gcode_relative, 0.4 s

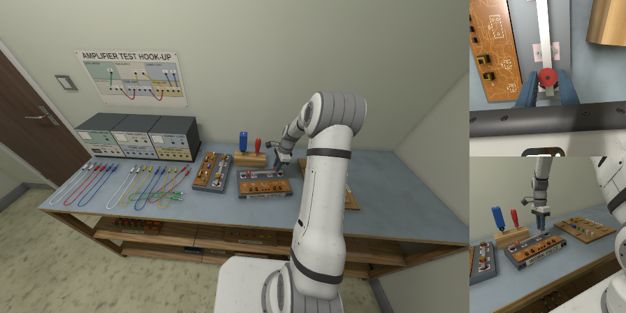R 607 -20 90, -2 13 -99, 99 15 0, 27. Base. Camera 6 157 717, 73 6 -68, 9 -100 0

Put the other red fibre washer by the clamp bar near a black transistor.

G91 G1 X0.1 Y0.2 Z-3.2 A0.0 B0.0 C0.0 S21.4
